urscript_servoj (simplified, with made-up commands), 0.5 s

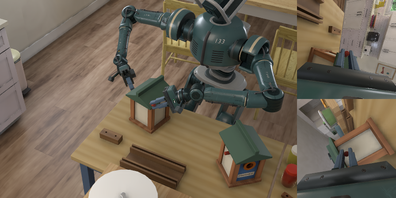R joints 28 85 -60 115 12 30 -23, 418 -231 139, 51 85 -16, -31 1 -95, 13. L joints 90 41 -94 108 -103 26 92, 519 -11 222, 42 -77 -49, 5 -52 86, 13. Torso joints 391. Base. Camera 1513 751 1304, -60 -48 -64, -63 77 1
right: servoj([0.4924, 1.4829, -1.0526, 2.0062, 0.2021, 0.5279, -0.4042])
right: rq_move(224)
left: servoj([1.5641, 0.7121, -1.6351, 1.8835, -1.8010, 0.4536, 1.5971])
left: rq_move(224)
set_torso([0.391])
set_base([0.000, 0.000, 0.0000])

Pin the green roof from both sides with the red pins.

right: servoj([0.4927, 1.4830, -1.0526, 2.0061, 0.2016, 0.5275, -0.4033])
right: rq_move(255)
left: servoj([1.2799, 0.8753, -1.4704, 2.1398, -2.2570, 0.5145, 2.2318])
left: rq_move(255)
set_base([0.000, 0.000, -0.0002])
